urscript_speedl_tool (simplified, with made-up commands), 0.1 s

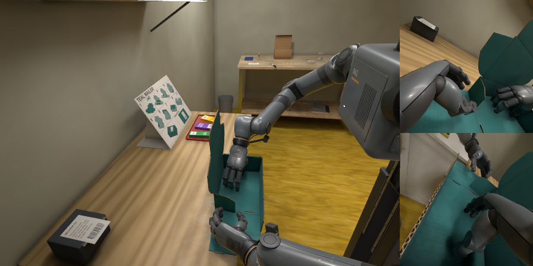R 125 608 693, -2 100 0, -44 -1 -90, 76, tips 17 -1 124, 28 92 125, 6 90 124, -17 93 121. L 68 570 490, 16 30 94, 99 2 -17, 40, tips 17 -18 124, 26 -75 124, 6 -75 125, -15 -75 121. Base. Camera 1506, -2 49 87, 100 4 0

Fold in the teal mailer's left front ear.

right: speedl(in_tool([0.000, 0.000, 0.000, 0.00, 0.00, 0.00]), a=5)
right: rq_move(57)
right: set_thumb([0.002, -0.018, -0.007])
right: set_index([0.000, 0.000, 0.000])
right: set_middle([0.000, 0.000, 0.000])
right: set_ring([0.000, 0.000, 0.000])
left: speedl(in_tool([-0.020, 0.168, -0.150, -0.05, -0.07, 0.08]), a=5)
left: rq_move(149)
left: set_thumb([0.000, 0.000, 0.000])
left: set_index([0.000, 0.000, 0.000])
left: set_middle([0.000, 0.000, 0.000])
left: set_ring([0.000, 0.000, 0.000])
set_base([0.000, 0.000, 0.00])
